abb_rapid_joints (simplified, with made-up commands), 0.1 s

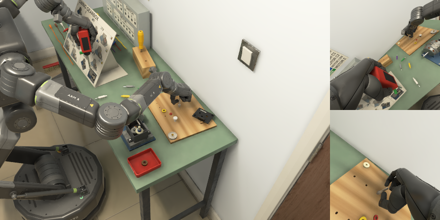R joints 68 49 -76 81 49 -50 42, 621 -309 48, 7 0 -100, 100 0 7, 7, tips 17 31 107, 18 63 108, 7 43 74, -10 40 66, -21 39 59. L joints 117 21 -85 132 80 -92 101, 321 0 284, 0 1 -100, -98 17 0, 36, tips 15 -19 124, 21 -70 125, 5 -70 125, -13 -67 121, -27 -67 109. Torso joints 287. Base. Camera 47 -1082 992, 37 58 -72, 86 -51 3
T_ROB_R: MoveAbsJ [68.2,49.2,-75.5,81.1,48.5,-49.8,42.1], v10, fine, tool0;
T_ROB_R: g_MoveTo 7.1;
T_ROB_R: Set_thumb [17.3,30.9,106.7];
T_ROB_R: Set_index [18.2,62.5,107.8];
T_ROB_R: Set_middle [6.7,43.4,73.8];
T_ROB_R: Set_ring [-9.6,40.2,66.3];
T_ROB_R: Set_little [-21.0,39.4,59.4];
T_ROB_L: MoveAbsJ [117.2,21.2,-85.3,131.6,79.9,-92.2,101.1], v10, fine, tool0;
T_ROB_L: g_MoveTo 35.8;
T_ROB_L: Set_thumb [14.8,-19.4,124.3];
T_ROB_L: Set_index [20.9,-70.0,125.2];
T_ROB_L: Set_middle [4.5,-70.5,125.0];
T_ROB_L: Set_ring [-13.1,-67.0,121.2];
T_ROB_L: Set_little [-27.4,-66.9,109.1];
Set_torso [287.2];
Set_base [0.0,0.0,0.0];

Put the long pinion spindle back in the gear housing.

T_ROB_R: g_MoveTo 6.7;
T_ROB_R: Set_thumb [17.3,31.8,106.0];
T_ROB_R: Set_index [17.7,61.8,107.3];
T_ROB_R: Set_middle [6.7,43.4,73.9];
T_ROB_R: Set_ring [-9.6,40.2,65.4];
T_ROB_R: Set_little [-21.7,39.5,59.0];
T_ROB_L: MoveAbsJ [117.3,21.2,-85.2,131.6,80.0,-92.2,101.0], v10, fine, tool0;
T_ROB_L: g_MoveTo 20.6;
T_ROB_L: Set_thumb [17.0,-58.3,110.8];
T_ROB_L: Set_index [20.2,-48.5,118.2];
T_ROB_L: Set_middle [4.9,-58.3,120.8];
T_ROB_L: Set_ring [-11.8,-61.8,119.5];
T_ROB_L: Set_little [-27.3,-66.8,109.1];
Set_base [0.0,0.1,0.0];
